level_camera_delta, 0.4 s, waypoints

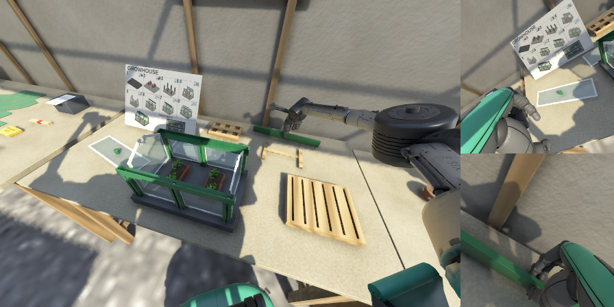R 298 463 636, 1 100 1, 39 -1 92, 8, tips 15 34 124, 24 56 126, 7 57 125, -10 40 59, -21 39 54. L -541 177 254, 0 100 0, -10 0 -99, 19, tips 15 -23 124, 15 -70 125, 7 -44 74, -10 -40 66, -21 -39 59. Base. Head -14 37. Camera 494, 2 69 72, 100 -3 0

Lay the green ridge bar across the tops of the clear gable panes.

R461454472500500501492t501510497i499493498m499495498r500501498l500501498 L500500500500500500499t500500499i500500500m500500500r500500500l501501500 B500500500
